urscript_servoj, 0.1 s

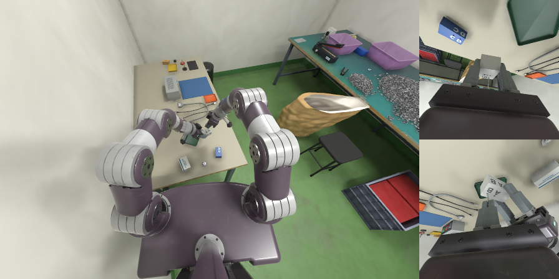R joints -7 37 41 64 46 33 -99, 546 -41 184, 16 41 -90, -93 38 1, 2. L joints -12 33 63 55 -99 -27 56, 519 -8 137, 27 -51 -81, 88 47 -1, 39. Torso joints 831. Camera 12 -6 892, 52 -5 -85, -9 -100 0
servoj([-0.1246, 0.6538, 0.7086, 1.1250, 0.7986, 0.5723, -1.7225]) # right
rq_move(251) # right
servoj([-0.2034, 0.5714, 1.0911, 0.9667, -1.7341, -0.4720, 0.9856]) # left
rq_move(149) # left
set_torso([0.831])

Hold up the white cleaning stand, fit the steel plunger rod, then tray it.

servoj([-0.1272, 0.6224, 0.6982, 1.1480, 0.7789, 0.5871, -1.6963]) # right
rq_move(255) # right
servoj([-0.2039, 0.5725, 1.0894, 0.9662, -1.7342, -0.4722, 0.9870]) # left
rq_move(175) # left
